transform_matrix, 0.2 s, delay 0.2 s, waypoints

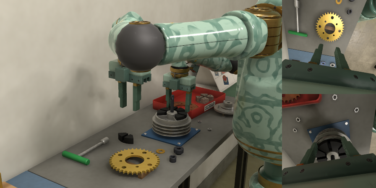R 388 -42 931, 0 1 -100, -100 0 0, 66. L 359 305 1051, 1 0 -100, -100 1 -1, 34. Base. Camera -196 1081 1402, 53 -79 -32, -83 -56 0
right matrix: -0.002 -1.000 0.002 0.388 -1.000 0.002 0.010 -0.042 -0.010 -0.002 -1.000 0.931; gripper: 0.066
left matrix: -0.010 -1.000 0.005 0.359 -1.000 0.010 -0.002 0.305 0.002 -0.005 -1.000 1.051; gripper: 0.034
base: 0.000 0.000 0.000

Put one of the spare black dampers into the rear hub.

right matrix: 0.006 -1.000 0.006 0.388 -1.000 -0.006 0.001 -0.042 -0.001 -0.006 -1.000 0.919; gripper: 0.060
left gripper: 0.033
